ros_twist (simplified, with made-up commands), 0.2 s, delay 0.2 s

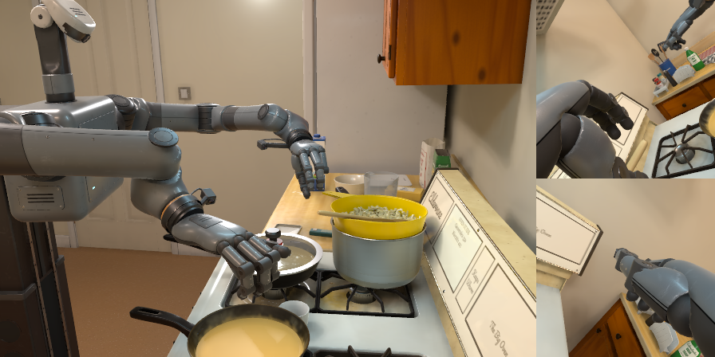R 504 -468 1165, 32 -26 -91, 71 -58 41, 0, tips 66 95 79, 27 81 104, 6 85 110, -16 79 105. L 613 -31 1184, 16 -52 -84, -24 81 -54, 50, tips 17 -13 124, 27 -80 125, 6 -80 125, -13 -40 67. Base. Camera 568 -1065 1507, -5 96 -28, 100 4 -3

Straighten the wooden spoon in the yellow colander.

right_twist: {linear: {x: 0.000, y: 0.000, z: 0.000}, angular: {x: 0.00, y: 0.00, z: 0.00}}
right_gripper: {position: 0.000}
right_thumb: {thumb_x: 0.000, thumb_y: 0.000, thumb_z: 0.000}
right_index: {index_x: 0.000, index_y: 0.000, index_z: 0.000}
right_middle: {middle_x: 0.000, middle_y: 0.000, middle_z: 0.000}
right_ring: {ring_x: 0.000, ring_y: 0.000, ring_z: 0.000}
left_twist: {linear: {x: 0.045, y: -0.030, z: 0.003}, angular: {x: -0.21, y: 0.09, z: 0.50}}
left_gripper: {position: 0.050}
left_thumb: {thumb_x: 0.000, thumb_y: 0.000, thumb_z: 0.000}
left_index: {index_x: 0.000, index_y: 0.000, index_z: 0.000}
left_middle: {middle_x: 0.000, middle_y: 0.000, middle_z: 0.000}
left_ring: {ring_x: 0.000, ring_y: 0.000, ring_z: 0.000}
cmd_vel: {linear: {x: 0.000, y: 0.000}, angular: {z: 0.00}}
